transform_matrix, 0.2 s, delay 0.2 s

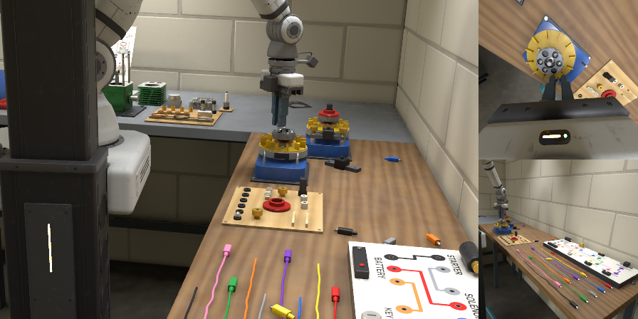R 308 -422 132, 0 0 -100, -82 -58 0, 11. Base. Camera -1195 -299 473, 96 -2 -28, -1 -100 4
matrix: 0.578 -0.816 -0.005 0.308 -0.816 -0.578 0.003 -0.422 -0.005 0.002 -1.000 0.132; gripper: 0.011
base: 0.000 0.000 0.000

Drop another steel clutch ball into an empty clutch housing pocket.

matrix: 0.589 -0.808 0.003 0.322 -0.808 -0.589 -0.007 -0.428 0.007 0.002 -1.000 0.114; gripper: 0.009
